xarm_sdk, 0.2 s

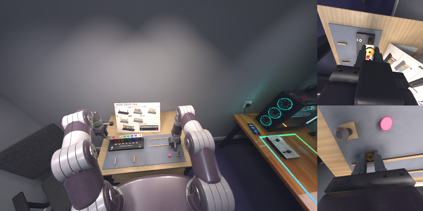R 427 -173 25, -2 0 -100, -1 100 0, 25. L 503 380 166, 0 0 -100, 100 -6 0, 25. Base. Camera 26 -6 928, 71 -6 -70, -9 -100 0
right.set_servo_cartesian([426.6, -172.7, 25.4, -179.8, -1.0, -179.4])
right.set_gripper_position(224)
left.set_servo_cartesian([503.3, 379.9, 165.8, 179.8, -0.1, 86.7])
left.set_gripper_position(222)
base.move(0.0, 0.0, 0.0)

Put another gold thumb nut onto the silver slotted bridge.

right.set_servo_cartesian([428.6, -170.3, 35.6, -180.2, 0.0, -178.4])
right.set_gripper_position(0)
left.set_servo_cartesian([503.5, 379.9, 165.8, 179.8, -0.2, 86.7])
left.set_gripper_position(0)
base.move(-0.1, 0.1, 0.0)
